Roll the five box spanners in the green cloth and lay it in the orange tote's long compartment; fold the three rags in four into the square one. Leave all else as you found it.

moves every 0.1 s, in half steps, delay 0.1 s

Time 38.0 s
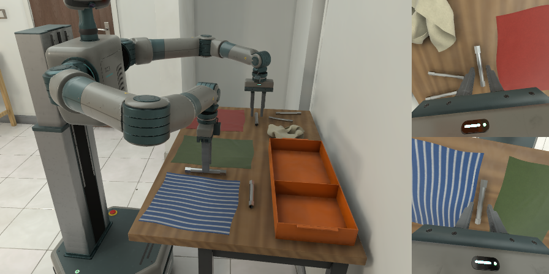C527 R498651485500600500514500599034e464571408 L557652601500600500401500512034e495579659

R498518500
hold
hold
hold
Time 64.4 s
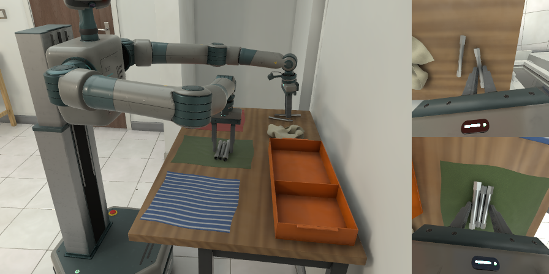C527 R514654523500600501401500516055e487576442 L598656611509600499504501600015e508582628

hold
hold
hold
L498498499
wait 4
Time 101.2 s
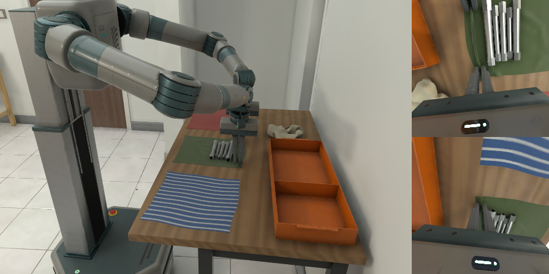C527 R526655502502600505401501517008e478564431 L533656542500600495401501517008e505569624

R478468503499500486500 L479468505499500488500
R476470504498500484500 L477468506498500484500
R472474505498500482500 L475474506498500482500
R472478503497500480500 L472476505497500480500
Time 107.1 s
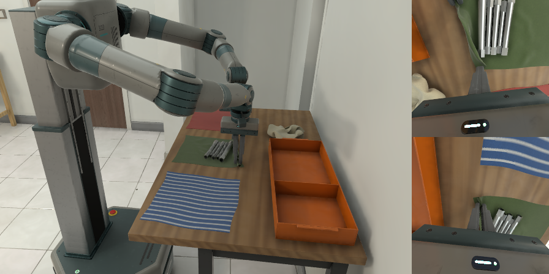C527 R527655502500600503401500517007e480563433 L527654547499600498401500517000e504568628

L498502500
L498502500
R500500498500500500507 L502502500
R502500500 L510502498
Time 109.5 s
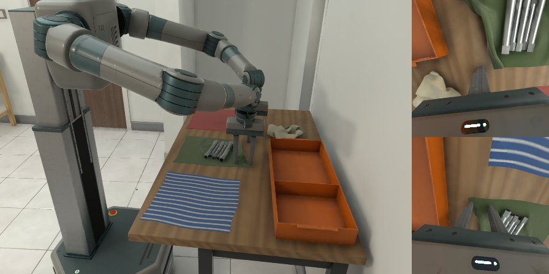C527 R532656502500600503401500517044e481564435 L542656545499600498401499517000e506569620

hold
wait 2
L496490501
L492482500501500498500
L481470498503500497500
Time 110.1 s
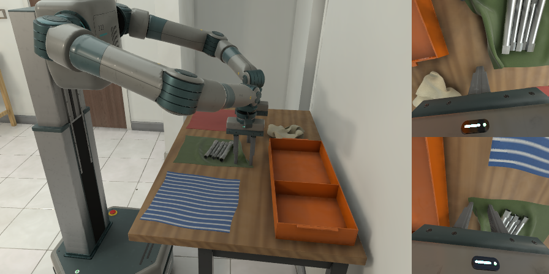C527 R532656502500600503401500517044e481564435 L542656545499600498401500517000e506568620

L470466495
L457472492504500499500
L451484491
L451500491
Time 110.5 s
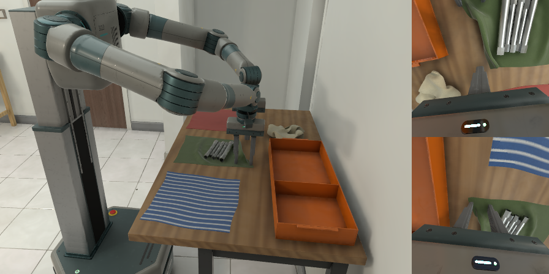C527 R532656502501600503401500517044e481563435 L538652544501600500401501517000e507566621

L457514492
L470522495
L483524498
L492518500
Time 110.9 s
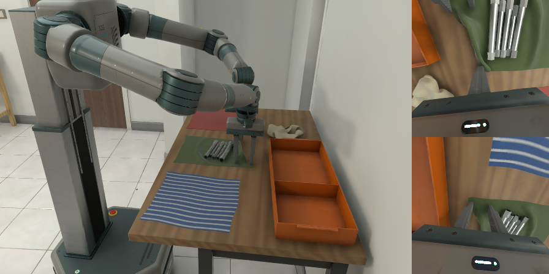C527 R532656502501600503401500517044e481563435 L532653543501600500401501517000e506568622

hold
hold
hold
hold
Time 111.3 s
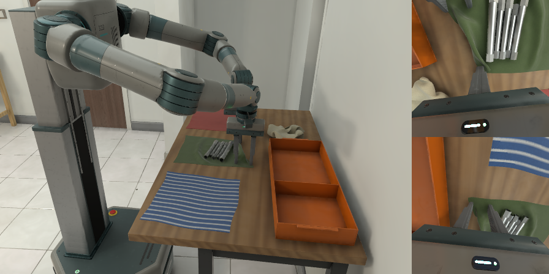C527 R532656502501600503401500517044e481563435 L532656543500600500401500517000e506569621

L498500500
hold
L498502500
L498502500
L498504500
hold
L500504500
L506502501
L513502501
L519502504
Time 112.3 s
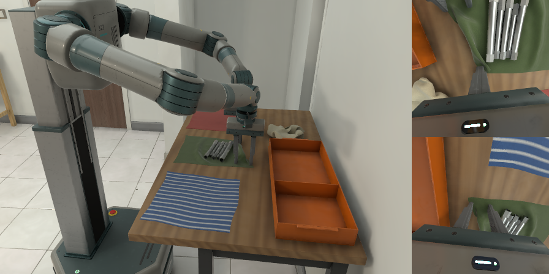C527 R532656502501600503401500517044e481564435 L532656543500600500401500517000e506569621

L521502503
L521502503
L519502504
L519502504
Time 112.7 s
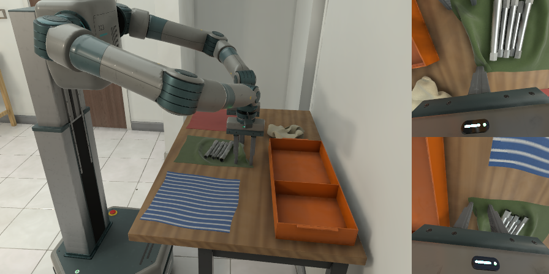C527 R532656502501600503401500517044e481564435 L535656543500600500401500517000e506569620

L519502504
L521500503
L521500503
L521502503
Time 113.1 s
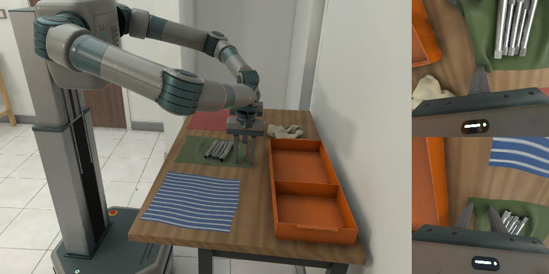C527 R532656502501600503401500517044e481564435 L538656544500600500401500517000e506569620

L519502504
L519502504
L519502504
L521502503
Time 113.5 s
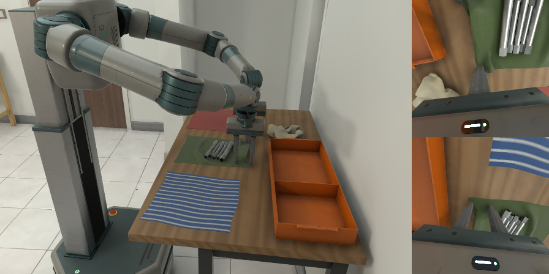C527 R532656502501600503401500517044e481564435 L541656544500600500401500517000e506568619

L517502504
hold
hold
hold
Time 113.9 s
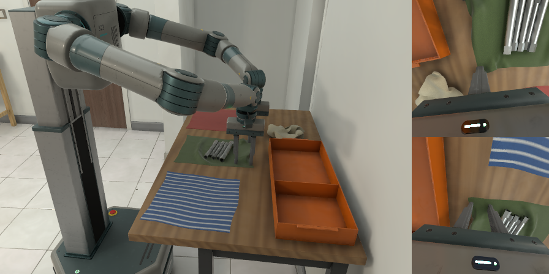C527 R532656502501600503401500517044e481564435 L544656544500600500401500517000e506568618

hold
R499478502502500500496 L492478500498500499540
R495454503 L481454498494500499500
R478428509504500499500 L458428498490500500500
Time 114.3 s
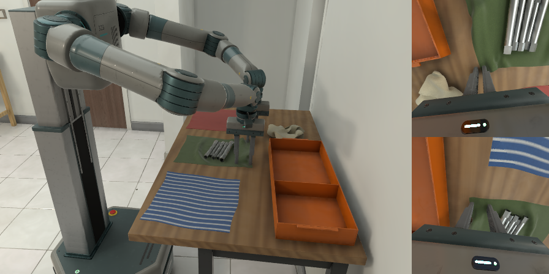C527 R532654502501600504401500517040e481563435 L543654544500600499401500517040e506567620

R452420514504500499500 L434418499490500502500
R420438517 L406434504492500502500
R396462521504500501500e481486461 L386460507494500501500
R380484523e479498466 L373484510
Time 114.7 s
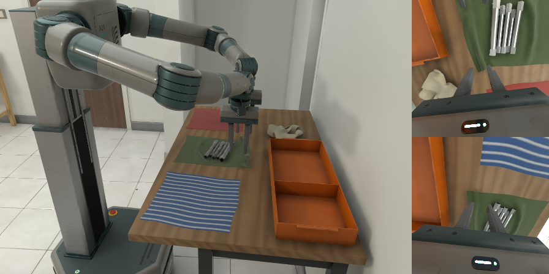C527 R523643504502600506401501517040e478558429 L531643544500600495401501517040e506563628

R374494524e480504470 L367496511497500503500
R372498524502500501500e481510474 L365498512497500503500
R370500525e482516478 L363500512
R368500523502500501500e483520481 L363500512
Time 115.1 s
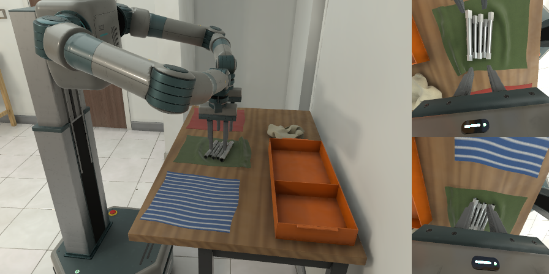C527 R503643508502600507401501517040e475559424 L511643546500600493401501517040e503565635

R370502523502500501500e487522489 L365502512499500502500
R372514522e488532493 L367514513499500502500
R379526521e490542500 L374526514
R399534516e491544504 L394534513
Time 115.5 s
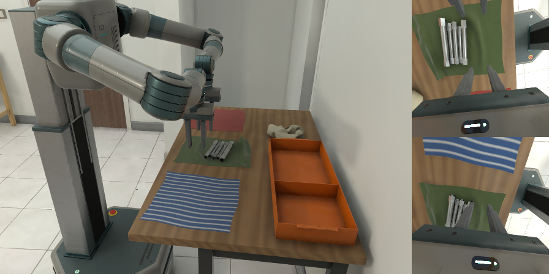C527 R484645511502600508401500517040e473563423 L491645548500600492401501517040e501570637

R425532512e493538504 L420532511
R454522507e495526503 L452522505
R476512504e498512500 L476512502
hold
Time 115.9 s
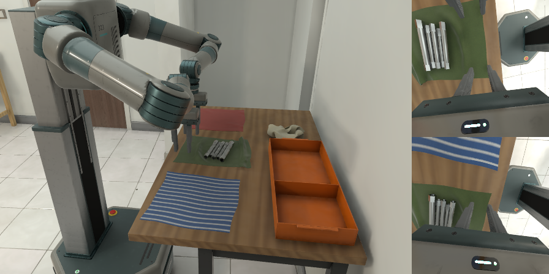C527 R474649513501600508401500517040e472568424 L481649549499600492401501517040e499575637

hold
hold
hold
R500506500500500500505 L500506500500500500504
R502514500498500499500 L502514500502502500500
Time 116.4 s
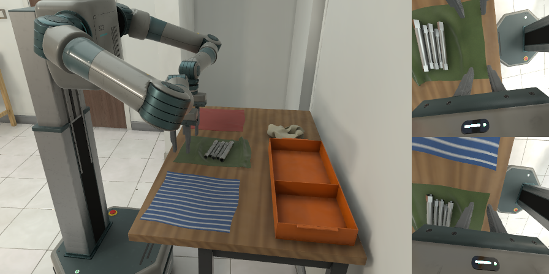C527 R474649513501600508401500517042e472568424 L480649549499600492401500517042e499575637

R504522499496502499500 L502520500504502499500
R504524499494502499500 L504522499506502499500
R504524499494502501500 L504524499506502499500
R504522499494502501500 L506522499506502499500
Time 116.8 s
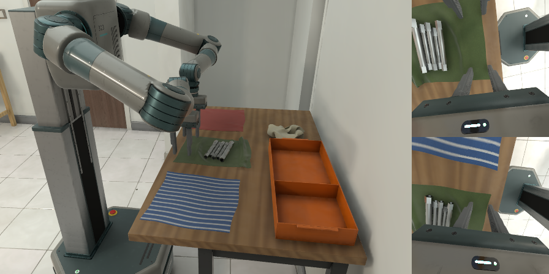C527 R475652513501600506402500518045e473570426 L481652549499600494402500518044e499577635

R502516500 L504516499
hold
hold
hold
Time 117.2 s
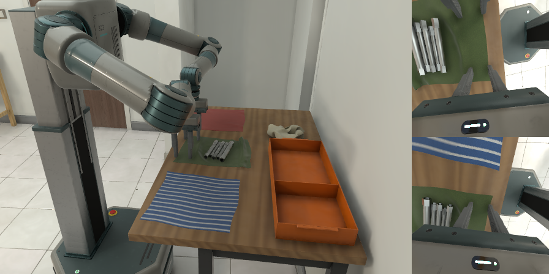C527 R475655513501600504402500518045e473571427 L482655549499600496402500518044e499578634

hold
R498500500 L498500500
R498502500 L498502500
R498506500 L498504500
R498506500 L498506500
R500508502 L498506500
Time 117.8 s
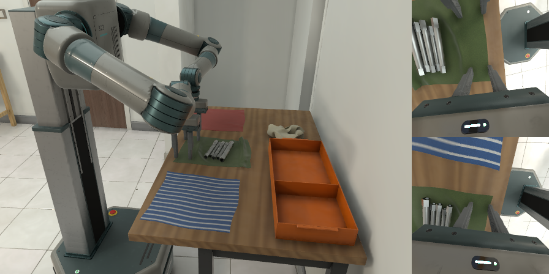C527 R475656513501600504402500518045e473572427 L482656549500600496402500518044e499578634

L500508500
R502506500500500500495 L502508500500500500496
R504506499
R504504499500500500495 L504506499500500500495
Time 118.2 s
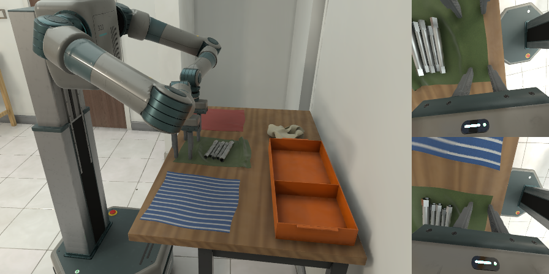C527 R475656513501600504402500518040e473572427 L482656549499600496402500518040e499578634

R506504499 L506506499
R504504499500500500497 L506504499500500500497
R506504499 L506504499
R504504499500500500496 L504504501500500500496
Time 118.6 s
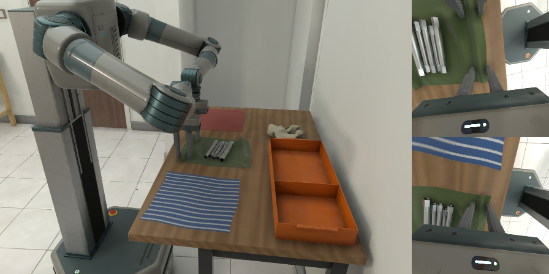C527 R476656513501600504402500518033e473571427 L483656549499600496402500518033e499578634

R506504499 L504504501
R504504499500500500497 L504504501500500500497
R504504499 L506504501
R504504499500500500496 L506504499500500500496
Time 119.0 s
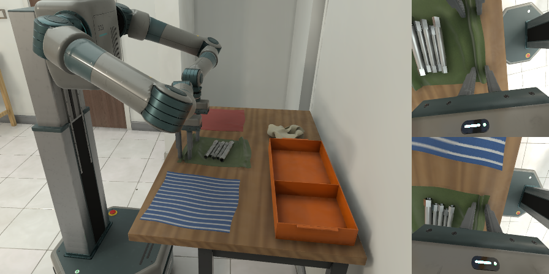C527 R477656513501600503402500518026e474571427 L483656549499600496402500518026e499578634

R506504499 L506504499
R506504499502500500496 L506504499500500500496
hold
R506504499500500500497 L506504501500500500497
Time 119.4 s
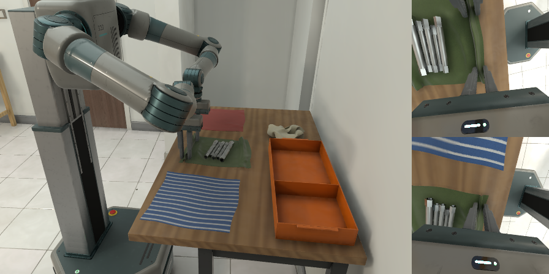C527 R478656512501600504402500518018e473571427 L484656549499600497402500518018e500578633

R506506499 L508504500
R508504498500500500492 L508504500498500500492
R506504499500500500492 L506504501498500499492
R502504500500500498495 L502504501500500498495
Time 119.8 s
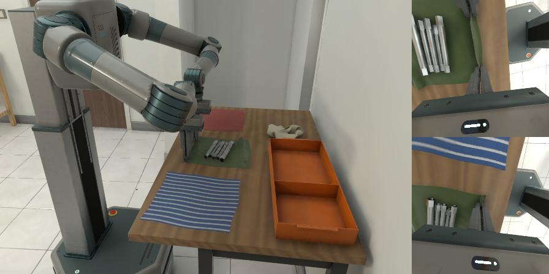C527 R479656512500600504402500518005e474571427 L485656548499600496402499518004e500577634

hold
L500504500500500500500
R500506498
hold
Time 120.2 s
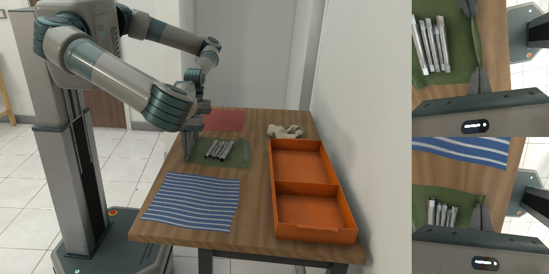C527 R479656512501600503402501518002e474571427 L486656548499600496402500518002e500577634

hold
R501498498502500501500 L502496501
R505488497503500503500 L506486501500500502500
R512476497502500508500 L514474499501500506500
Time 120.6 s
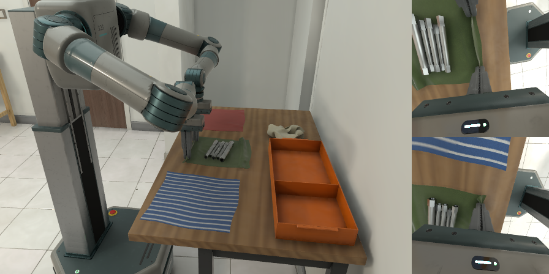C527 R480655512500600504402500518002e474571427 L486656549499600496402499518002e500577634

R518466496502500510500 L518464498502500508500
R523464494501500514500 L524462496503500512500
R527466493504500516500 L526466496503500514500
R532472495504500518500 L532470495504500516500
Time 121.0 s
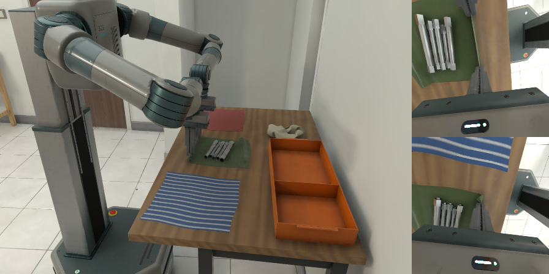C527 R483651511494600505402493518002e474566426 L490650548493600497402494518002e501573633

R535474494504500518500 L535474494504500518500
R537478493502500518500 L535478494503500520500
R537482493503500520500 L537482493503500520500
R537486493503500520500 L538486495503500520500
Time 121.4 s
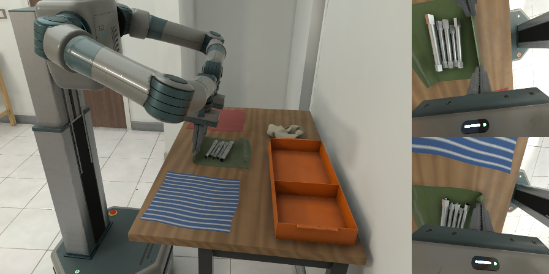C527 R489647510484598507403483518002e475564426 L495647547483599499403483518002e503570631

R537490493505500521500 L540490495503500520500
R537494493505500521500 L539494493503500522500
R539496493505500521500 L539496493505500521500
R539496493503500522500 L539496493505500521500
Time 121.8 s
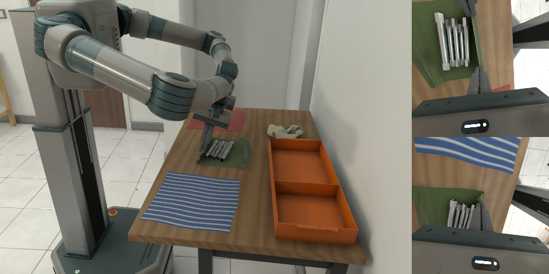C527 R495646509472596510406471517002e477564428 L502646546471596501406472518002e504569627

R539496493503500522500 L540496495505500521500
R539496493503500522500 L540496495503500522500
R539498493503500522500 L540498495503500522500
R539500491503500522500 L539500493503500522500
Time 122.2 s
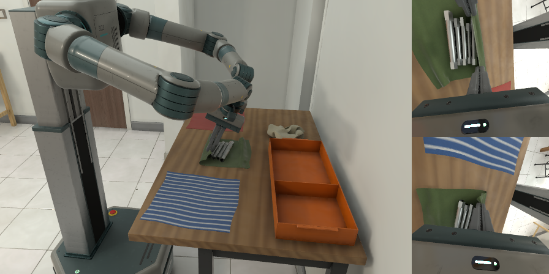C527 R502646508461591511410459517002e479565433 L508646545460592503410460517002e506570621

R539502491503500522500e522510550 L539500493505500521500
R539502491505500521500e523508552 L539502493505502521500
R539502491503500522500e525512562 L539502493505502521500
R539502491503500522500e525518568 L539504493505502521500
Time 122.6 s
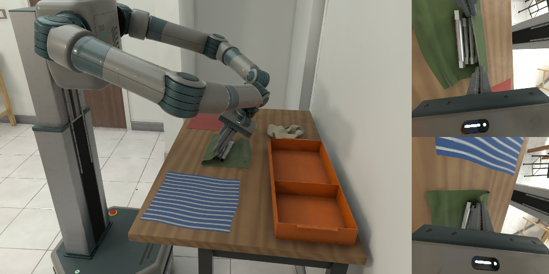C527 R508646507449585514416448515002e482566440 L515646543449586505416449516002e507571611

R539504491503500522500e524518574 L539504493505500521500
R539504493503500520500 L539504493505500521500
R537504493503500520500 L537504493505500521500
R532504495502498516500 L532504495504500518500
